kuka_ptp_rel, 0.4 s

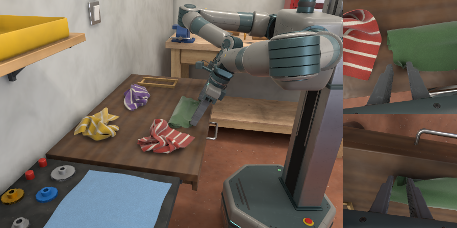R joints 97 7 -102 132 -109 96 -42, 446 9 842, 41 -9 -91, 21 98 0, 30. L joints 109 56 -120 142 60 -67 81, 498 242 842, 41 -9 -91, -21 -98 1, 30. Torso joints 592. Base. Camera 594 1177 1333, -1 -89 -45, -100 1 1

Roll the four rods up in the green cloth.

R: PTP_REL {A1 0.76, A2 -0.14, A3 1.03, A4 0.36, A5 1.37, A6 0.37, A7 0.26}
L: PTP_REL {A1 1.12, A2 0.36, A3 0.68, A4 0.45, A5 1.73, A6 -0.54, A7 -0.51}
